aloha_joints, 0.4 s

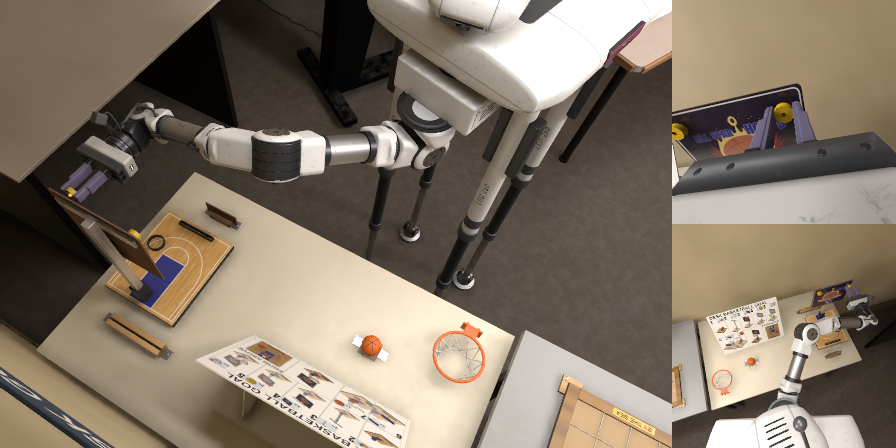R joints 13 113 118 77 149 95 -110, 872 -380 365, 96 27 2, 27 -96 0, 24. Torso joints 660. Base. Camera 904 382 1220, -37 -35 -86, -72 70 2
[0.232, 1.971, 2.063, 1.342, 2.600, 1.657, -1.912, 0.22, 0.660, 0.000, 0.000, 0.000]

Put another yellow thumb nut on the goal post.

[0.267, 2.019, 2.157, 1.327, 2.525, 1.613, -1.453, 0.00, 0.659, 0.000, 0.000, 0.000]
